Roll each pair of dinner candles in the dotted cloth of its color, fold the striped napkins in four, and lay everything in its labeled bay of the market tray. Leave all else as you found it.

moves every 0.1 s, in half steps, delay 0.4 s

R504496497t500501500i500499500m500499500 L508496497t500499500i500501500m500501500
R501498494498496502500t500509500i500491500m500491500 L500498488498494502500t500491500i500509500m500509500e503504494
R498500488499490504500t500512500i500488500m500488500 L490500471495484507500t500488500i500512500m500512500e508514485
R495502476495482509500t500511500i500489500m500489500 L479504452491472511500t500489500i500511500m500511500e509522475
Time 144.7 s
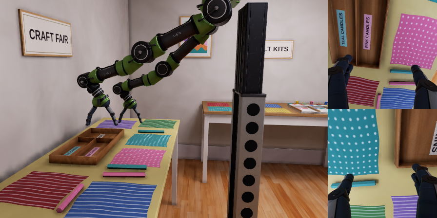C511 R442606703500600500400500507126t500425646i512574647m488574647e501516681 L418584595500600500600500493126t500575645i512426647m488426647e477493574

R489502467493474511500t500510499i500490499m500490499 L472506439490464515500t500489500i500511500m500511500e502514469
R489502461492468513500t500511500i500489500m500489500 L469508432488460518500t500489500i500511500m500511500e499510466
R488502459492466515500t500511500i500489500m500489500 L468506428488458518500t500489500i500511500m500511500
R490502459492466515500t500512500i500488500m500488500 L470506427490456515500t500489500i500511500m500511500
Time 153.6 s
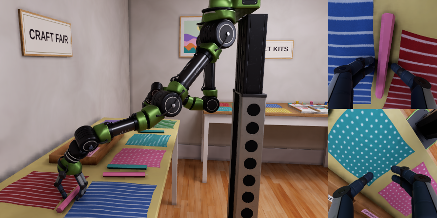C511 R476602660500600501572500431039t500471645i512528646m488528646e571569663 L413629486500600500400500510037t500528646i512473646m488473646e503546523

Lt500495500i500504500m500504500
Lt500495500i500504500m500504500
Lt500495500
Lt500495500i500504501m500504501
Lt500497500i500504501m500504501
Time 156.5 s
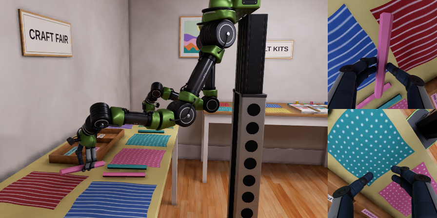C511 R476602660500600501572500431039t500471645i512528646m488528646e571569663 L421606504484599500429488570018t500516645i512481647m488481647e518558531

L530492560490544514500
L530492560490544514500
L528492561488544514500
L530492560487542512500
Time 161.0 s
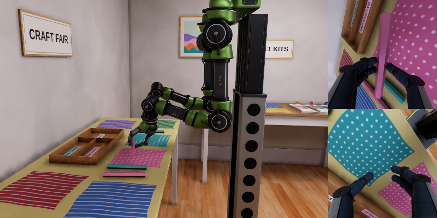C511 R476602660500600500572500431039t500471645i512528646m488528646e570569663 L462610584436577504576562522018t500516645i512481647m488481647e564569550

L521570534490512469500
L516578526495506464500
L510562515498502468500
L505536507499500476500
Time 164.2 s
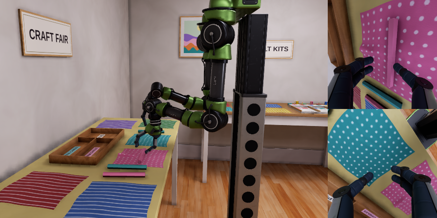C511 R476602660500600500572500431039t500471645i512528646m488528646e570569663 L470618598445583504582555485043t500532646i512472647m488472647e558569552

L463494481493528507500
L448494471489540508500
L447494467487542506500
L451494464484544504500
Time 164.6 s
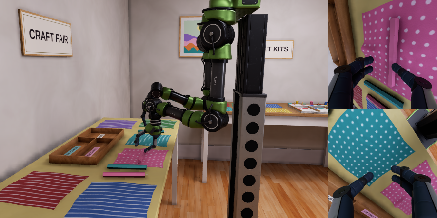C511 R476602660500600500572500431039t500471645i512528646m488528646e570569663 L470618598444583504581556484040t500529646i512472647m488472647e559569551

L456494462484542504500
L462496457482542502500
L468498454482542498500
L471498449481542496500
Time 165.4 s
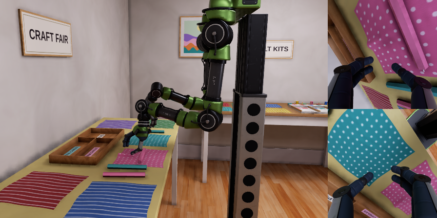C511 R476602660500600500572500431039t500471645i512528646m488528646e570569663 L454616586446582518560552440040t500529646i512472647m488472647e554569554

L491498435478538487500
L497500430478536485500
L501500429477536483500
L504498427477534481500
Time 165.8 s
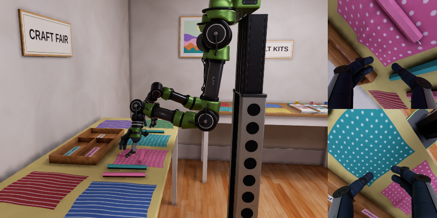C511 R476602660500600500572500431039t500471645i512528646m488528646e570569663 L450617575457588520544540419040t500529646i512472647m488472647e549569554

L506496425477534479500
L510494422477532477500
L513494419478532475500
L517492419478530473500
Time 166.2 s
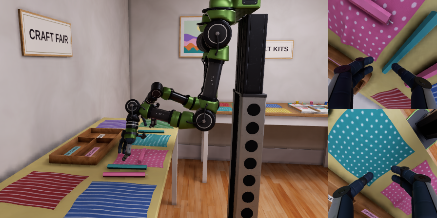C511 R476602660500600500572500431039t500471645i512528646m488528646e571569663 L450617562470594516527525407040t500529646i512472647m488472647e546569554

L519490419480528472500
L519500429483522476500
L515514444487516482500
L509524464492510489500
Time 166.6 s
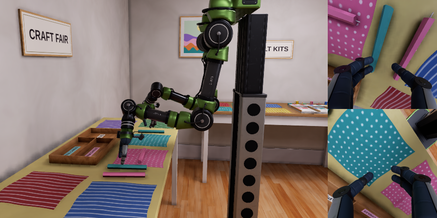C511 R476602660500600500572500431039t500471645i512528646m488528646e571569663 L452616548487599508511510401040t500529646i512472647m488472647e543568553

L506526481
hold
hold
hold
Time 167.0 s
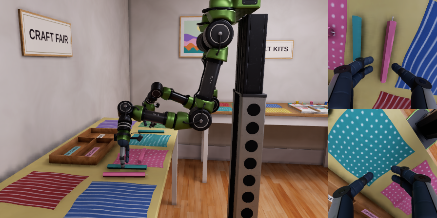C511 R476602660500600500572500431039t500471645i512528646m488528646e571569663 L455617538499600501501501400040t500529646i512472647m488472647e541568552

L502500502
hold
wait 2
L502510500
L502522498
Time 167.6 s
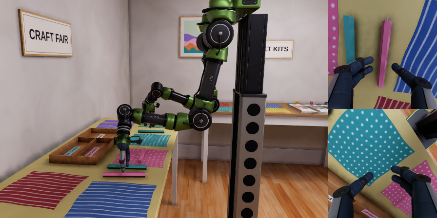C511 R476602660500600500572500431039t500471645i512528646m488528646e571569663 L455620537500600500500500400040t500529646i512472647m488472647e541568552

L502534498
L502538498
L502534498
L502524498
L500512500
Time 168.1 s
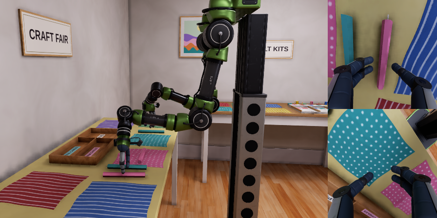C511 R476602660500600500572500431039t500471645i512528646m488528646e571569663 L455623536500600500500500400040t500529646i512472647m488472647e541568552

L500504500
hold
hold
Lt500495500i500504500m500504500
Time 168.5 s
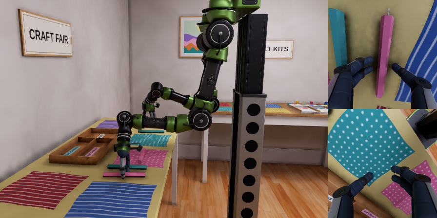C511 R476602660500600500572500431039t500471645i512528646m488528646e571569663 L455628536500600500500500400040t500529646i512472647m488472647e541568552

Lt500494500i500505500m500505500
Lt500494500i500505500m500505500
Lt500494500i500505500m500505500
Lt500494500i500505500m500505500
Lt500494500i500505500m500505500
Lt500494500i500505500m500505500
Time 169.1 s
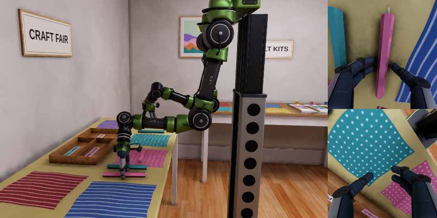C511 R476602660500600500572500431039t500471645i512528646m488528646e571569663 L455629536500600500500500400034t500526646i512475647m488475647e541568552

Lt500499500i500505500m500505500
Lt500496498i500502499m500503499
L502500500t500492497i500505498m500505498
Lt500487495i500507497m500507497
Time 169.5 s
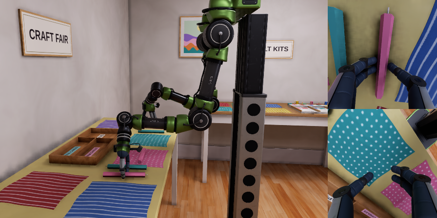C511 R476602660500600500572500431039t500471645i512528646m488528646e571569663 L455629536500600500500500400022t500519646i512480647m488480647e541568552

Li500508497m500508497
Li500509497m500509497
hold
hold
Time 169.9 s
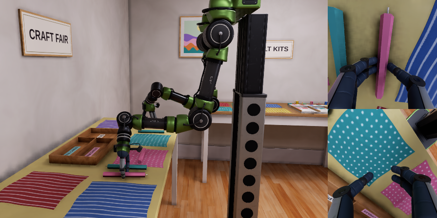C511 R476602660500600500572500431039t500471645i512528646m488528646e571569663 L455629536500600500500500400019t500518646i512481647m488481647e541568552

L503478504500504500500
L505456505500510500500
L508430513498516500500
L511418521498522500500
L514432532498532502500
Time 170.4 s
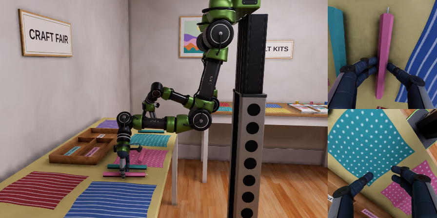C511 R476602660500600500572500431039t500471645i512528646m488528646e571569663 L455629536500600500500500400019t500517645i512481647m488481647e541568552

L518456540500540502500
L523480547498544502500
L523490551498546502500
L524494555499546504500
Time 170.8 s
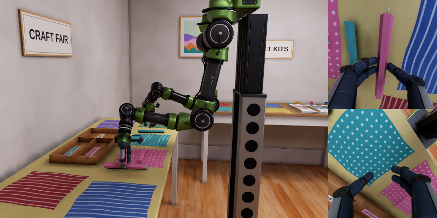C511 R476602660500600500572500431039t500471645i512528646m488528646e571569663 L456617539500600499490499401019t500517645i512481647m488481647e543568552

L524496555499546504500
L526496555499546504500
L525496553498546502500
L523494553500546502500
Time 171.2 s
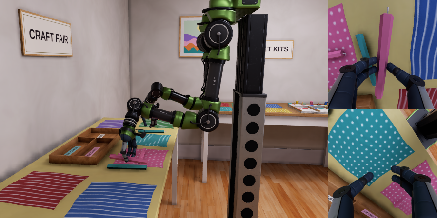C511 R476602660500600500572500431039t500471645i512528646m488528646e571569663 L459613547498600499464498407019t500517645i512481647m488481647e550569553

L523496553500546502500
L526496555501546504500
L526496555499546504500
L526496555499546504500
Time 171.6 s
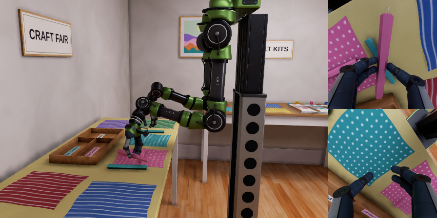C511 R476602660500600500572500431039t500471645i512528646m488528646e570569663 L463613556496600498440496420019t500517645i512481647m488481647e558569552

L523494553499546504500
L523496553500546502500
L524496555500546502500
L528502561498546502500
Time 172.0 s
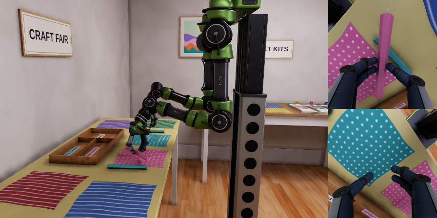C511 R476602660500600500572500431039t500471645i512528646m488528646e570569663 L467612567493600499418494443019t500517645i512481647m488481647e566569549

L533506568497546505500
L538514576497546505500
L541518579497546505500
L541524579497544505500
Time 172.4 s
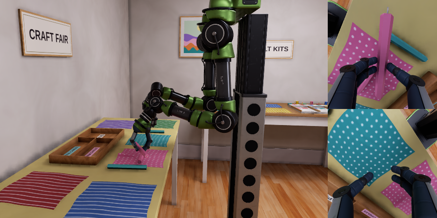C511 R476602660500600500572500431039t500471645i512528646m488528646e570569663 L471612575492600500407493465019t500517645i512481647m488481647e569569547

L538532574499542504500
L528552555498530502500
L519566534
L508560515
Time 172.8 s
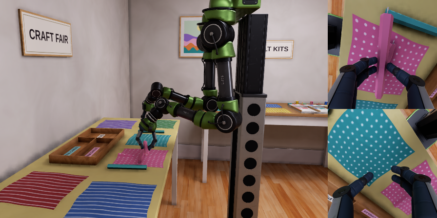C511 R476602660500600500572500431039t500471645i512528646m488528646e570569663 L477614589489599500401489492019t500517645i512481647m488481647e572568543

L505544505
L502522502
hold
hold
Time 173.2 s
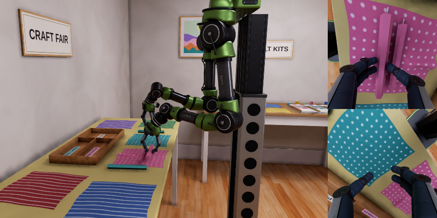C511 R476602660500600500572500431039t500471645i512528646m488528646e570569663 L481623598488599500401488508019t500517645i512481647m488481647e571568541

hold
L502500500t500495499i500505499m500505499
Lt500501500i500501500m500501500
Lt500501500i500498500m500498500
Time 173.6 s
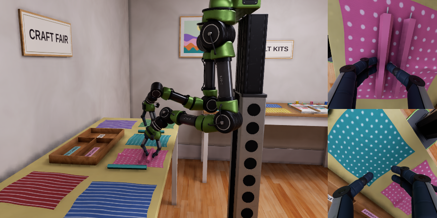C511 R476602660500600500572500431039t500471645i512528646m488528646e570569663 L481628598488599500401488508019t500517645i512481647m488481647e571568541

Lt500502500i500497500m500497500
Lt500503500i500496500m500496500
Li500498500m500498500
Lt500503500
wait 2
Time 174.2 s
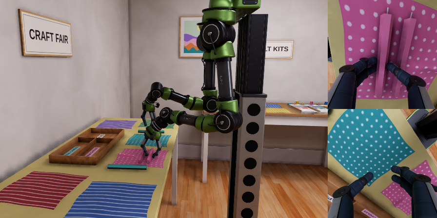C511 R476602660500600500572500431039t500471645i512528646m488528646e570569663 L481628598488599500401488508022t500519646i512480647m488480647e571568541

hold
R510502485500494500500t500501500 L502484500
R518506467500486500500t500508498i500494499m500494499 L504468497
R529514446498476500500t500503500i500497500m500497500 L507448493
R539518430498468500500t500507498i500494499m500494499 L514442482500500498500
R544520419498464500500t500517494i500486496m500486496 L521452463501500494500
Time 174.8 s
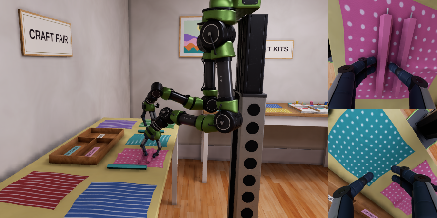C511 R476602660500600500572500431039t500471645i512528646m488528646e570569663 L481628598488599500401488508028t500523646i512478647m488478647e571568541

R547522415500462500500t500503500i500497500m500497500 L529470444501500492500
R545522415500462500500t500509497i500492498m500492498 L535486431498500488500
R545524415498462500500t500490504i500507503m500507503 L537494428498500488500
R545524415498462500500i500506502m500506502 L536508439498500488500
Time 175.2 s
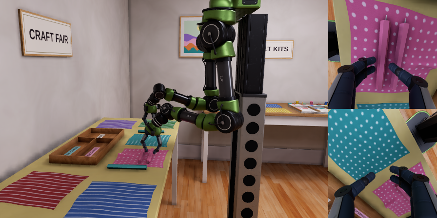C511 R481605651500600500582500442028t500477644i512523646m488523646e576569666 L483620596489599500401489508028t500523646i512478647m488478647e574567539

R543526415498462500500 L534522453499500490500
R537534418498468500500 L527526472499500492500
R532544423498474498500 L518522483
R525548428498480498500 L511512492
